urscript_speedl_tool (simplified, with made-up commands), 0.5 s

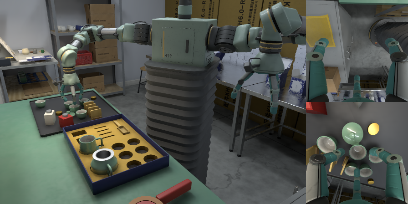R -427 474 1197, 1 100 0, -41 0 91, 69, tips 0 -43 146, 37 22 147, -37 21 147. L 343 275 704, 0 100 0, -88 0 47, 142, tips 0 82 147, 71 -41 147, -71 -41 147. Base. Camera 1456, 0 38 93, 100 0 0

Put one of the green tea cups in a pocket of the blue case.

right: speedl(in_tool([-0.002, -0.002, -0.001, 0.00, 0.00, 0.00]), a=5)
right: rq_move(130)
right: set_thumb([0.000, 0.000, 0.000])
right: set_index([0.000, 0.000, 0.000])
right: set_middle([0.000, 0.000, 0.000])
left: speedl(in_tool([0.001, 0.000, 0.000, 0.00, 0.00, 0.00]), a=5)
left: rq_move(0)
left: set_thumb([0.000, 0.000, 0.000])
left: set_index([0.000, 0.000, 0.000])
left: set_middle([0.000, 0.000, 0.000])
set_base([0.000, 0.000, 0.000])
